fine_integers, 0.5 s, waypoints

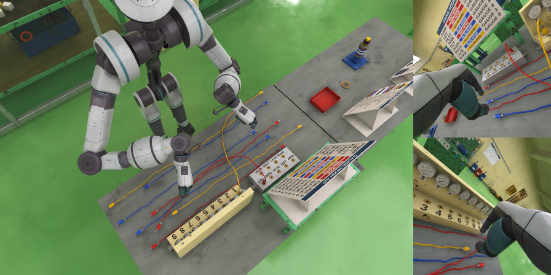R 569 -267 173, 8 -34 -94, 88 -41 22, 14, tips 21 34 153, 23 82 155, 9 55 93. L 488 234 175, 5 29 -95, -96 -26 -13, 14, tips 21 -34 153, 23 -82 155, 9 -54 93. Base. Camera 1021 -468 1580, -38 30 -88, 62 78 0
56950,-26688,17265,23867,14626,-1648,1394,2140,3417,15331,2278,8224,15520,895,5477,9257,48821,23397,17480,-22942,17184,2007,1360,2125,-3423,15316,2288,-8222,15458,883,-5425,9315,0,0,0

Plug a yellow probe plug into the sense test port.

53205,-39247,11853,18217,16160,-6598,1410,2153,3425,15332,2302,8222,15523,890,5490,9219,38192,28458,12001,-18265,16349,6793,1359,2110,-3340,15312,2275,-8202,15456,880,-5434,9326,9,-4,-2
